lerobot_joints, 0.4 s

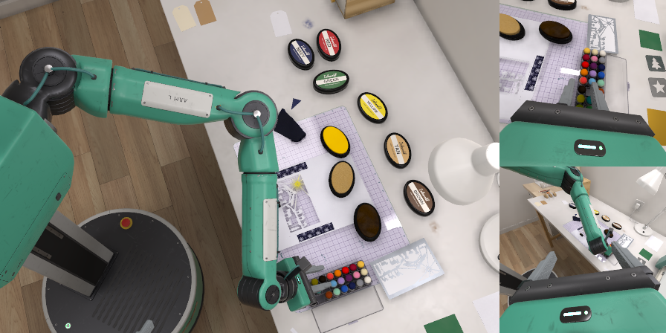R joints 39 29 -21 119 -86 83 -44, 502 -67 1274, -1 89 -45, 96 13 23, 110. L joints 70 24 -102 84 -150 90 120, 684 201 959, 50 53 -69, 72 -70 -2, 31. Torso joints 819. Camera 724 -55 2307, -22 30 -93, 90 43 -7
{"right_j1.pos": 38.6, "right_j2.pos": 28.8, "right_j3.pos": -21.5, "right_j4.pos": 118.7, "right_j5.pos": -86.0, "right_j6.pos": 82.5, "right_j7.pos": -44.1, "right_grip.pos": 100, "left_j1.pos": 69.8, "left_j2.pos": 24.1, "left_j3.pos": -102.4, "left_j4.pos": 84.5, "left_j5.pos": -149.9, "left_j6.pos": 90.4, "left_j7.pos": 119.7, "left_grip.pos": 28, "t1.pos": 818.8}

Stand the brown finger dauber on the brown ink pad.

{"right_j1.pos": 38.6, "right_j2.pos": 28.8, "right_j3.pos": -21.5, "right_j4.pos": 118.7, "right_j5.pos": -86.0, "right_j6.pos": 82.5, "right_j7.pos": -44.1, "right_grip.pos": 100, "left_j1.pos": 68.8, "left_j2.pos": 23.4, "left_j3.pos": -102.7, "left_j4.pos": 82.7, "left_j5.pos": -150.6, "left_j6.pos": 89.2, "left_j7.pos": 119.8, "left_grip.pos": 25, "t1.pos": 818.8}
